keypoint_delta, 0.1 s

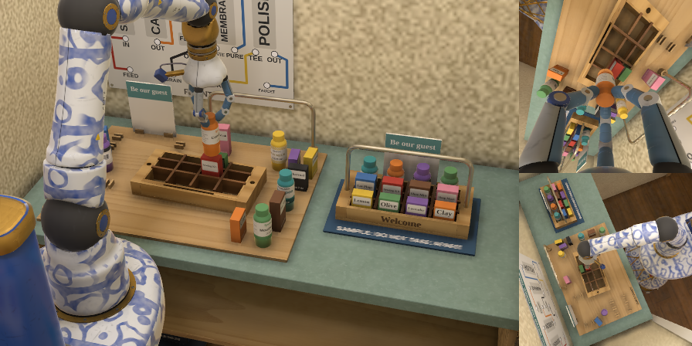R -138 870 1422, 1 100 2, 30 -2 95, 21, tips 0 -19 146, 16 9 146, -17 10 146. Base. Camera 1091, -2 58 81, 100 3 0

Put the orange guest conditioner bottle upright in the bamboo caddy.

R484530494504498511495500482t500515493i482489489m518489490
